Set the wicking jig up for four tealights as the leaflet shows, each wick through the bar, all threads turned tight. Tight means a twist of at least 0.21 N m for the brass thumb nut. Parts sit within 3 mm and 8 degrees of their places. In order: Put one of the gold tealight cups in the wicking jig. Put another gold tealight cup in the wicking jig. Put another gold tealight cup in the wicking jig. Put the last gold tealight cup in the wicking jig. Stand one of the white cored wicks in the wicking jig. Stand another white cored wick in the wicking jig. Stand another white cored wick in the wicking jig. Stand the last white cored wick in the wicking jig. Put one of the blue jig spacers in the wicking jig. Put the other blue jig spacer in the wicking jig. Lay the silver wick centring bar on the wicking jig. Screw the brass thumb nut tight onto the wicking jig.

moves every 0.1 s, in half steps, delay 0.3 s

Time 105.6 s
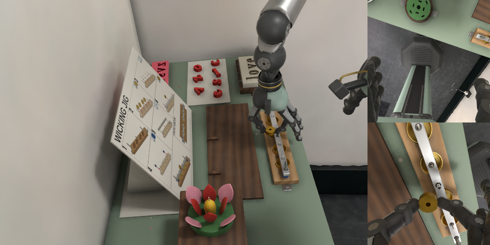C539 R541682455503600501596497474023t500478644i523578645m500519646r477577645e582571499 L567617373500600500480500598126t500576645i523426647m500426647r477426647e591533300

R506498499500490500500
hold
hold
hold
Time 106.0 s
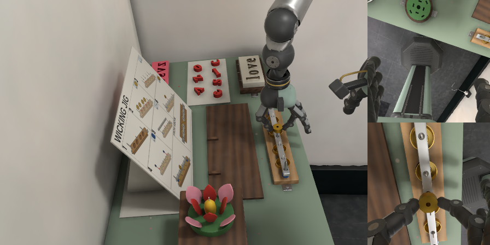C539 R546682456503600502600497496023t500478644i523578645m500519646r477577645e585571501 L568617373500600500480500598126t500576645i523426647m500426647r477426647e591533300

R503502498
R503508498
R502512499498500501500
R502510499
R502508499
